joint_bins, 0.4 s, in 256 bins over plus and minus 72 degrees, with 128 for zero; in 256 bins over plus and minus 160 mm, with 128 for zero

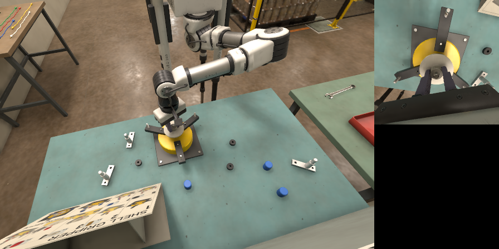R joints -31 105 89 121 76 83 67, 591 -210 122, -1 0 -100, 40 -91 0, 27. Torso joints 644. Base. Camera 998 -224 679, -58 10 -81, 24 97 -5

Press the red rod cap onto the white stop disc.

128 128 128 128 128 128 128 97 128 128 128 128
